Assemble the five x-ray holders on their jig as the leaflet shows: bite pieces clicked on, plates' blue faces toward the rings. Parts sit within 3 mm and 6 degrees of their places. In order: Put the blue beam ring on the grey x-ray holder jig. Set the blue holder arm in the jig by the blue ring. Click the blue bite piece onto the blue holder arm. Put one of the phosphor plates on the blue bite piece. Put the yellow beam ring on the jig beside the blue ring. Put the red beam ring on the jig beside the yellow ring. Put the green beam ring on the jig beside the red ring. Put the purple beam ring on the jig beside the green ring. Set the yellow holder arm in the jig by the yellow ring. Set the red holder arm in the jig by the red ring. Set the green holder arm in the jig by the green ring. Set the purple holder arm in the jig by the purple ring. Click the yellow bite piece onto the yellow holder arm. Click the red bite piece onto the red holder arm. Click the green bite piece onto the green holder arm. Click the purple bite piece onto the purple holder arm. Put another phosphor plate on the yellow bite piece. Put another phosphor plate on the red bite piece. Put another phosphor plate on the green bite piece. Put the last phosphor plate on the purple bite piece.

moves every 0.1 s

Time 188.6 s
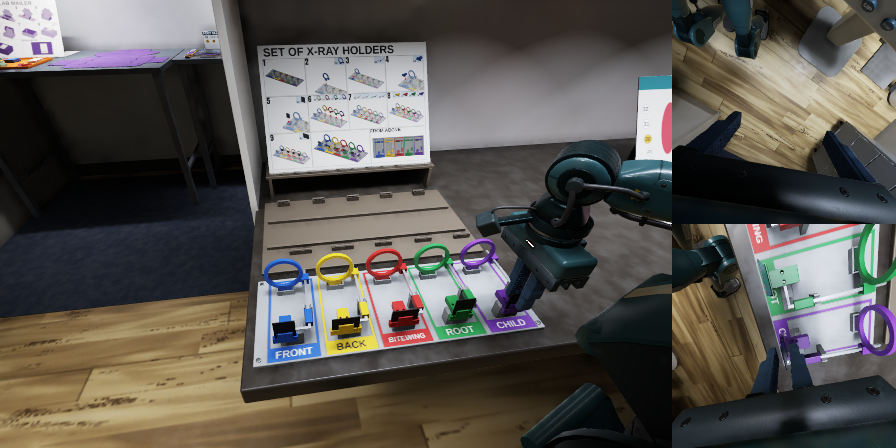C537 R572598333501600500485501599016e624539280 L387556239499600500413500451110e389512165 E471537

R500488501
R500478504500500500507
R499470510
R498465517500500500517
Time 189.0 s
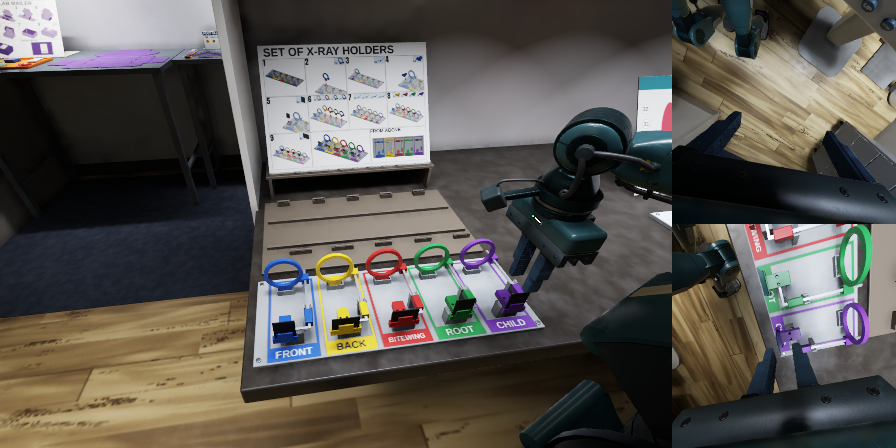C537 R571587336501600500486500599027e624539281 L387556239499600500413500451110e389512165 E471537

R497463523
R497467522500500499508
R497475516
R498485509
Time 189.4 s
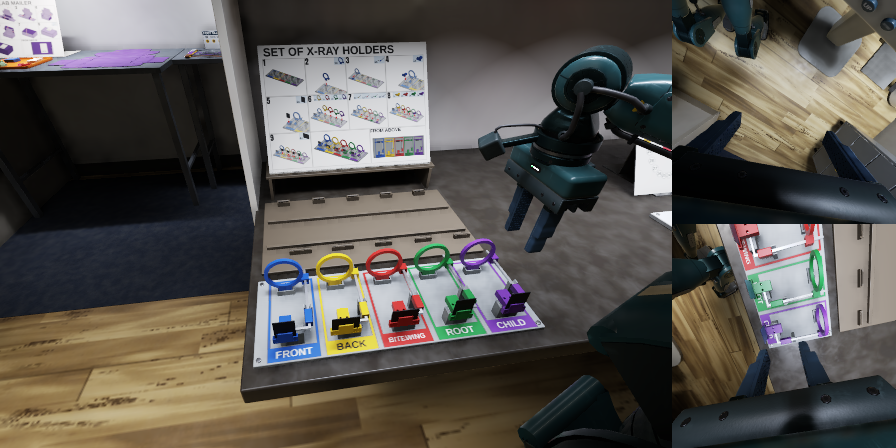C537 R570575344501600500486501599040e620539291 L387556239499600500413500451110e389512164 E471537

R500494504
hold
hold
hold
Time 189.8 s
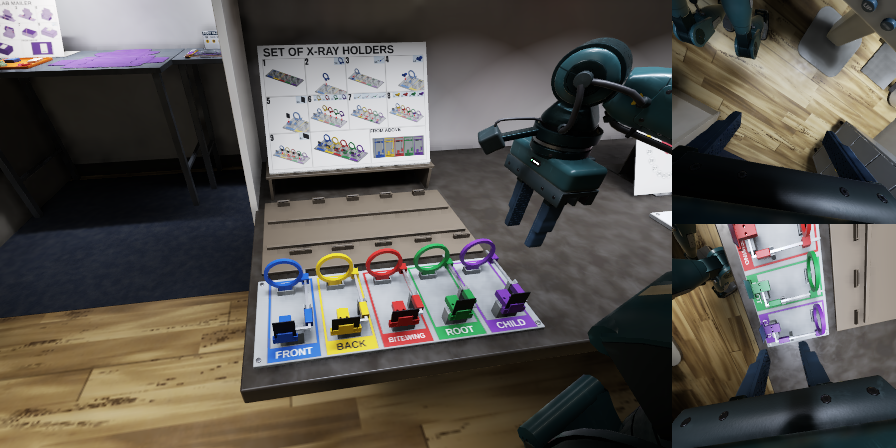C537 R570574344501600500486501599040e620539292 L387556239499600500413500451110e389512165 E471537

hold
hold
hold
hold
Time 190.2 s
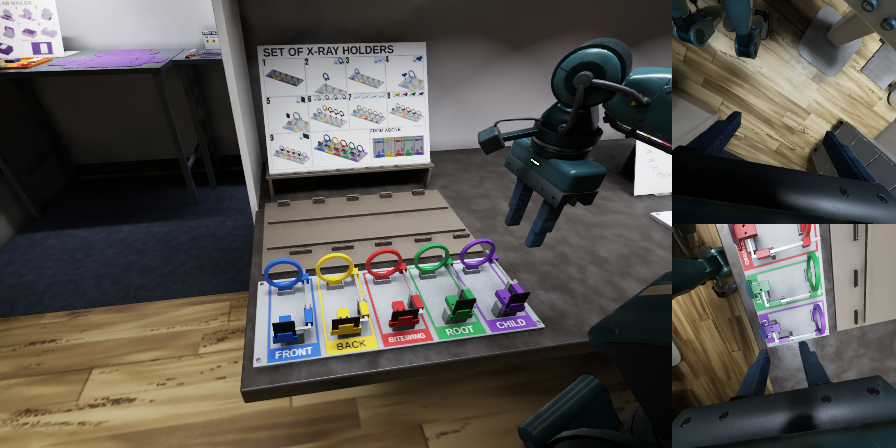C537 R570574344501600500486501599040e620539292 L387556239499600500413500451110e389512165 E471537

done
